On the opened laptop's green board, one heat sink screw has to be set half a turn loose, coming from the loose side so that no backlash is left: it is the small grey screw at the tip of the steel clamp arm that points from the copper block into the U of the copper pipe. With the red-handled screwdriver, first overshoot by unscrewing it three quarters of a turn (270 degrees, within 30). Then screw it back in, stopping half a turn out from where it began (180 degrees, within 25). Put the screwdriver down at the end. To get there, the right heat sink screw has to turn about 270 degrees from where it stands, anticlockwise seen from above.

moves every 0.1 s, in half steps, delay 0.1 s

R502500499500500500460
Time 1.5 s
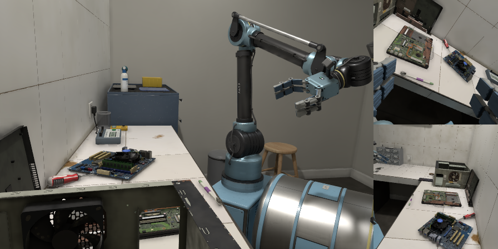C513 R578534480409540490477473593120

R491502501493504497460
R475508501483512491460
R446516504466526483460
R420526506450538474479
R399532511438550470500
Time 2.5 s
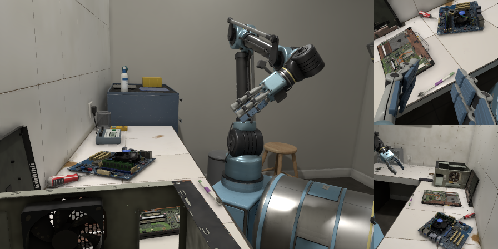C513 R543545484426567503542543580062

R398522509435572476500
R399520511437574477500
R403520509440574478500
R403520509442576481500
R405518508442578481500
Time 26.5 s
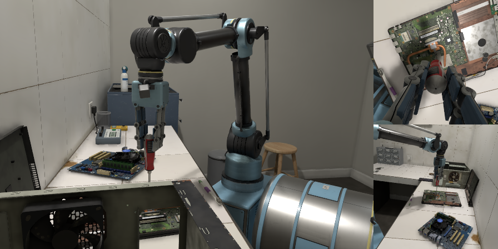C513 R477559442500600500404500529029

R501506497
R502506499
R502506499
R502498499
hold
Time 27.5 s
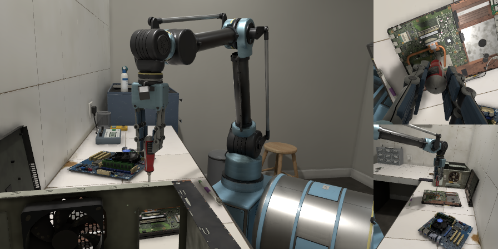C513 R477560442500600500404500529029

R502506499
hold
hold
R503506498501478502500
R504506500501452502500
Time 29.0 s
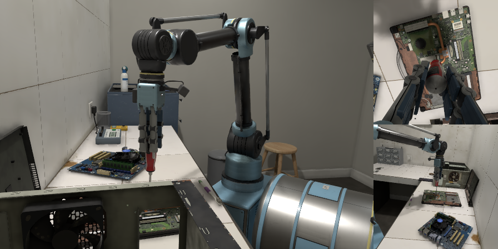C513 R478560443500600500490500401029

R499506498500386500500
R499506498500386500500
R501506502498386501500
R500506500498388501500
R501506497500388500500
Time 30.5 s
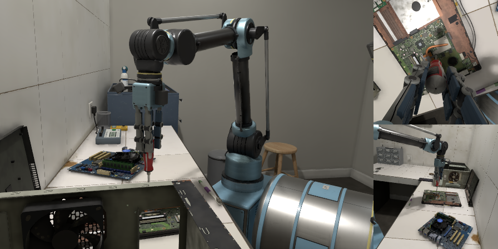C513 R476560443500600500537500593029

hold
hold
hold
R503506501500516500500
R503506501500536500500
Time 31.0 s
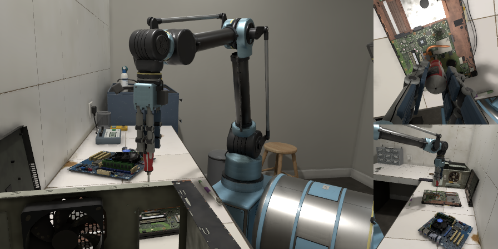C513 R476560443500600500527500596029

R503506501500560500500
R502506499502578499500
R502506499502586499500
R502506499502588499500
R503506501500588500500
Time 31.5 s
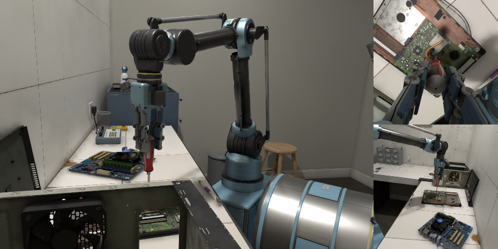C513 R476560443500600500577500564029

R503506501500588500500
R503506501500588500500
R503506501500586500500
R503506501500570500500
R501506497502552499500
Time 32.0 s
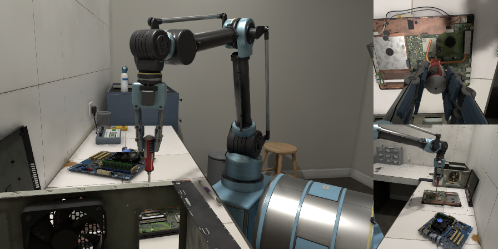C513 R477560444500600500600500494029

R504506495503530501500
hold
hold
hold
R502496499
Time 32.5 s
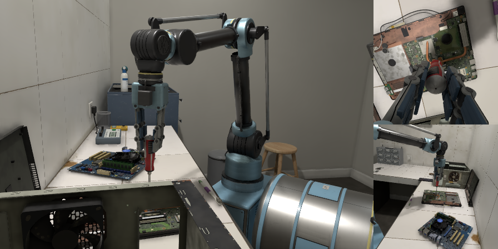C513 R477560443500600500597500476029

R502486499
R502470499
R502462499
R502472499
hold
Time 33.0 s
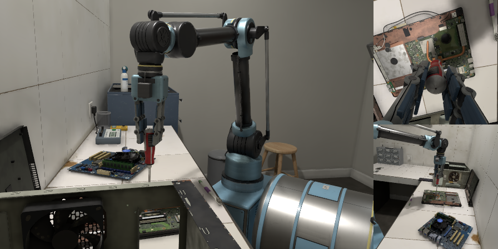C513 R477554443500600501597500476029

hold
hold
R505492516495500499500
R504488535490498494500
R507486566480498491500
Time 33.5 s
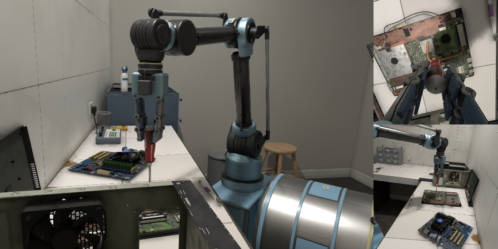C513 R477553446501600498597499476030

R509490590473498490500
R514496610467498492500
R516504616465498495500
R512512618464500498500
R515516619464502503500
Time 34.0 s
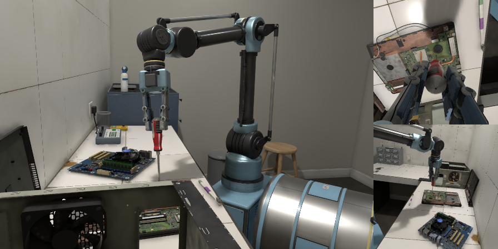C513 R480553470508596472597486481029

R513520616465502507500
R513522616465504512500
R512524614467506515500
R514526613469510518500
R511538608470510520500
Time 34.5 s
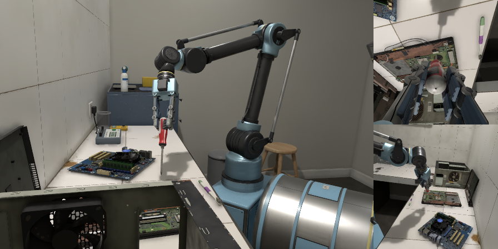C513 R483559500499582442598489482029

R508550600475510520500
R510568580481510518500
R509582562489508513500
R508586544508506505500
R504584535527502495500
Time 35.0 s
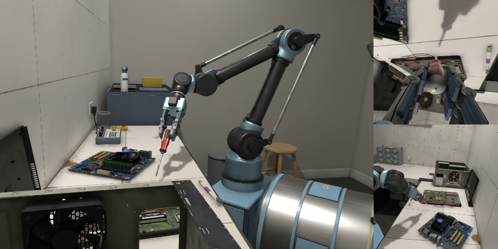C513 R485576522482568429597499475030

R511582531549500489500
R510582536562500484500
R511580533569500482500
R507574524567500483500
R505556513553500487500
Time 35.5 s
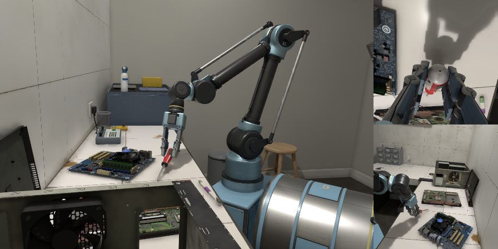C513 R488597531490593465597500474030

R501536506536500490500
R500518504
R502506499508500498500
hold
R501498497
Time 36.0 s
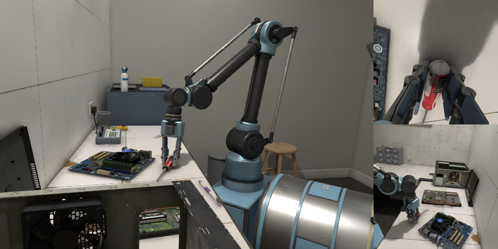C513 R488604533496599485597500474029

hold
hold
R501500497
R501506497
R502510499
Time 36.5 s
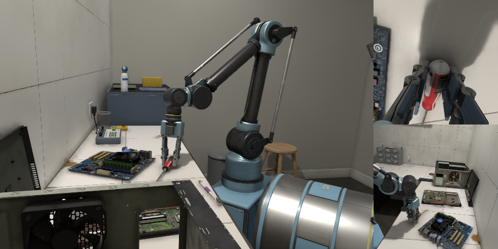C513 R488604533496599485597500474029

R503512498
R502496496
hold
hold
hold
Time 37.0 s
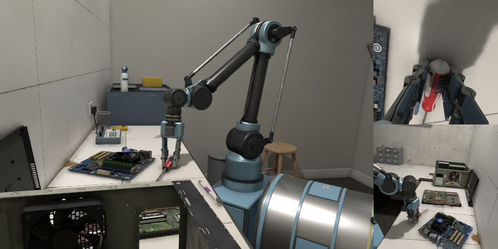C513 R488605532496599486597500474029

hold
hold
R501498502500500500525
hold
R502498499
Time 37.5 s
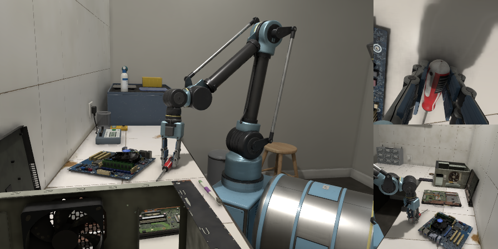C513 R488605533496599486597500474037

hold
hold
hold
R502484499
R503466498
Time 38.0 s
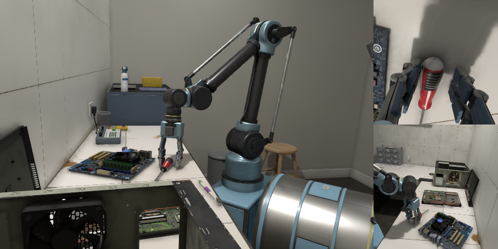C513 R488605533496599486597500474054

R501440495499500505500
R496426493494500513500
R492422491488500526500
R486430488481500539500
R483434487478500548500
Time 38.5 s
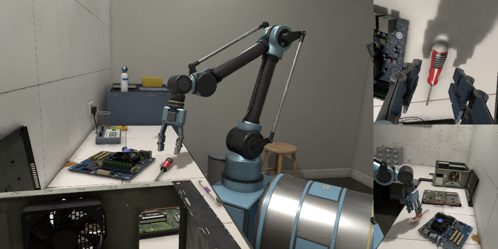C513 R487589531484597481596510474054

R480438486475500552500
R482440485475500552500
R483444487478500548500
R488456488480500537500
R492470491488500526500
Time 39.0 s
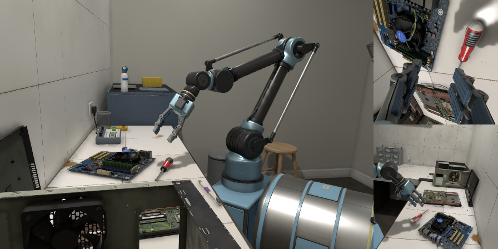C513 R481574529448577464585543469054

R497486495492500514500
hold
hold
hold
hold
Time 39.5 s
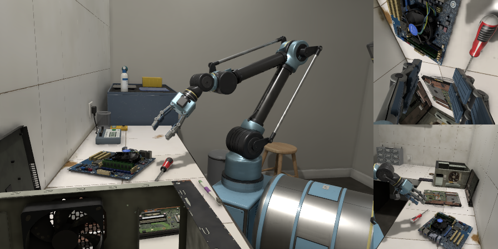C513 R480572528442571460581548467054

R504498495
R505498492
hold
hold
hold
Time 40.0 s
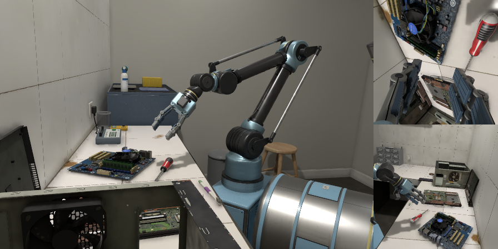C513 R481572528442571460581548467054

hold
hold
hold
hold
hold
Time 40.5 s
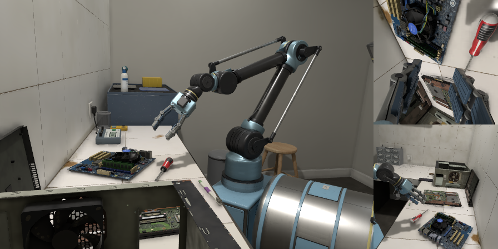C513 R481572528442571460581548467054

hold
hold
hold
hold
hold
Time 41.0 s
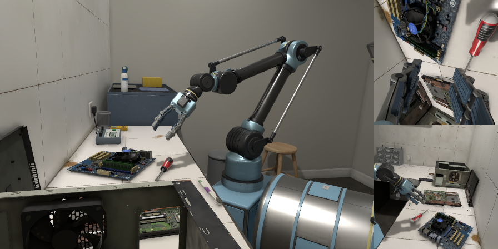C513 R481572528442571460581548467054

hold
hold
hold
hold
hold
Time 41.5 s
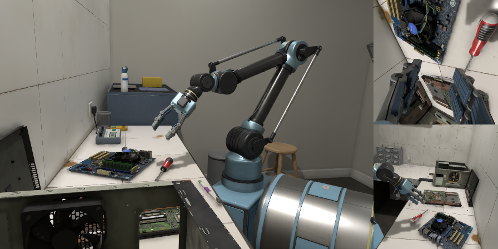C513 R481572528442571460581548467054

done
